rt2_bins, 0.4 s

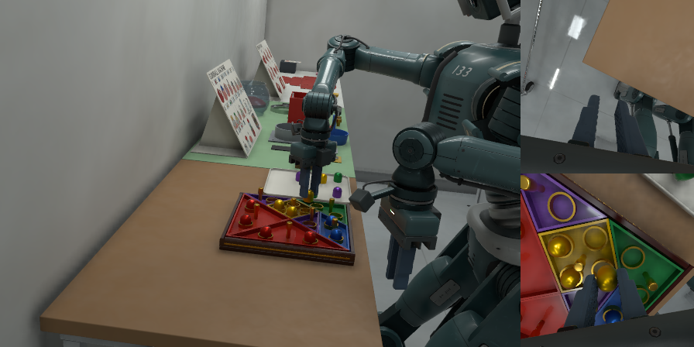R 388 -69 75, -1 0 -100, -69 -72 1, 24. L 244 395 121, 0 0 -100, 24 -97 0, 20. Base. Camera 401 1148 517, 8 -94 -32, -99 -11 8

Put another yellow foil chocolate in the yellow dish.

0 129 135 118 127 129 130 205 128 128 128 128 128 128 208 128 128 128
